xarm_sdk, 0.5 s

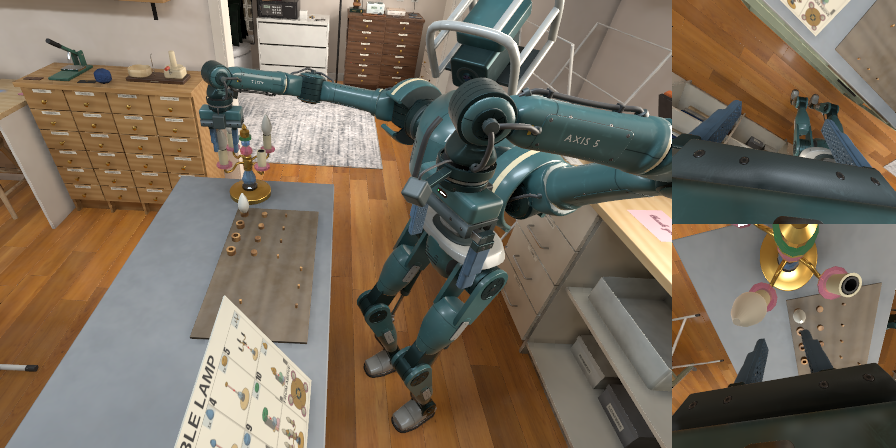R 554 -394 235, 0 0 -100, -93 37 0, 47. L 370 348 402, 0 0 -100, 0 -100 0, 110. Base. Camera 688 653 763, -34 -71 -62, -92 40 5
right.set_servo_cartesian([554.3, -393.7, 234.8, -180.0, 0.0, -111.6])
right.set_gripper_position(359)
left.set_servo_cartesian([369.9, 348.3, 401.7, 180.0, 0.0, 0.1])
left.set_gripper_position(850)
base.move(0.0, 0.0, 0.0)

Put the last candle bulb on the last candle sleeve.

right.set_servo_cartesian([533.9, -359.6, 138.2, -180.0, 0.2, -98.5])
left.set_servo_cartesian([370.0, 348.3, 401.6, 180.0, 0.0, 0.1])
base.move(0.0, 0.1, 0.0)
